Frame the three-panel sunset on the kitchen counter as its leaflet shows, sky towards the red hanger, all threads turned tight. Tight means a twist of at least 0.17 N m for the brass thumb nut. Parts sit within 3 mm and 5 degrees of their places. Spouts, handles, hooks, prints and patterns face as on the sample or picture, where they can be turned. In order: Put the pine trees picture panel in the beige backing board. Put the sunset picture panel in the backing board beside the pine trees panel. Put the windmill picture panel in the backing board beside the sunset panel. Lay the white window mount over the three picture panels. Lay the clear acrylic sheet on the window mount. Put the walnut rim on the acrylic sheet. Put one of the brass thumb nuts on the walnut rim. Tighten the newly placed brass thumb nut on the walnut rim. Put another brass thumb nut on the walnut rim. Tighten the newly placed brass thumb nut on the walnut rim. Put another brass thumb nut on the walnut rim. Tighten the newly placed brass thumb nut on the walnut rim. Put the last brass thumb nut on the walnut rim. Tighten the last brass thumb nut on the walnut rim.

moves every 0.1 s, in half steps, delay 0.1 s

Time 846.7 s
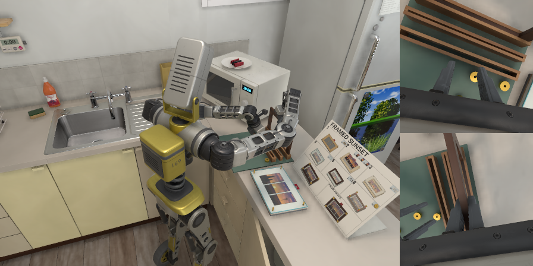C537 R603717552493596529597500523009e580674470 L577735540541590516537499407040e490701560

R471500493
R471500493
R475500491
R482500493
R488500497
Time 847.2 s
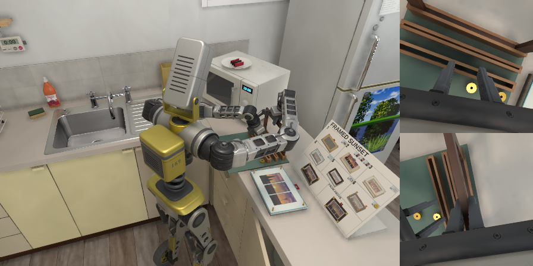C537 R596717550493596529597500523009e582675465 L577735540541590516537499407040e490701560

hold
R496500500500500500500
hold
hold
L505504502500502500500
L512508508500506500500
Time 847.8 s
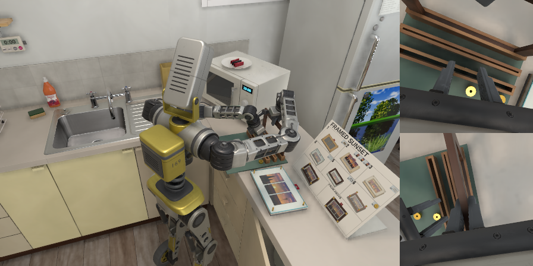C537 R595717550493596529597500523009e582676464 L578735540541590516537499407040e490701560

L519512514502510499500
L522516517501512497500
L524520516501514497500
L524520516499512498500
L521516513500510500500
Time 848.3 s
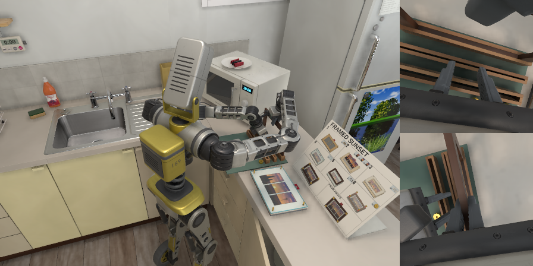C537 R595717550493596529597500523009e582676464 L583739544543589512527500404040e491701559

L515514509502508499500
L509514505
L503516501
L500512500
L498508501
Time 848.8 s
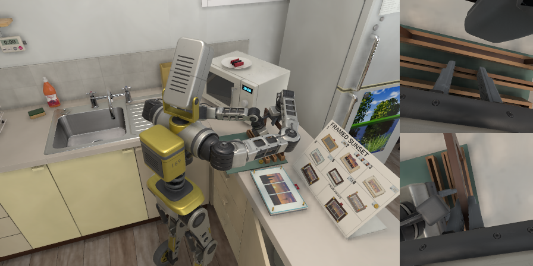C537 R595717550493596529597500523009e582676464 L586744546544589511523500403040e492701557

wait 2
R498498501 L500506500
R498496501 L500508500
R498492501 L500512500
R498490501 L501514502
R498486501 L501518502
R498482501 L501522502
R498480501 L501524502
R498476501 L501528502
R498474501 L501532502
R498470501 L502534504
R498466501 L500538504
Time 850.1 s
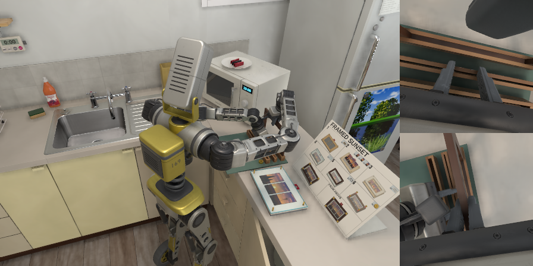C537 R595717549493596529597500523009e582676464 L586744546545589511523500403040e492702557

R498464501 L500542504
R497462503 L500544504
R497460503 L499546507
R493458503
R490458502
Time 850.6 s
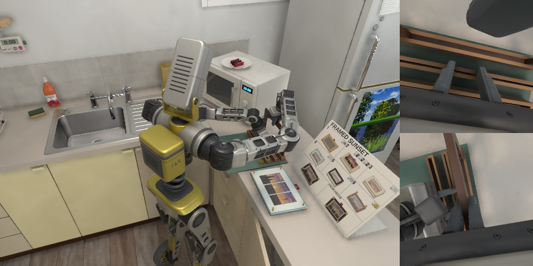C537 R595717549493596528597500522009e582676464 L587744545546588511522500403040e492702557

R487458501
R490458502 L499546507
R493460503
R496460506
R501458506
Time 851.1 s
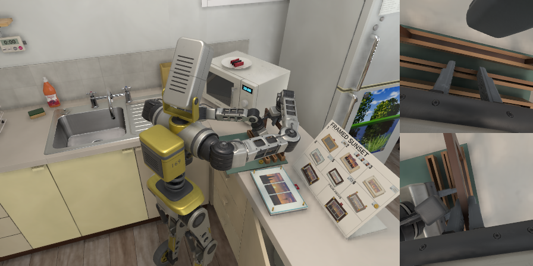C537 R595717549493596528597500522009e582676464 L587744545546588510522500402040e492702557

R503458507
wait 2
R498458505
R493458503
R490458502
R486458502
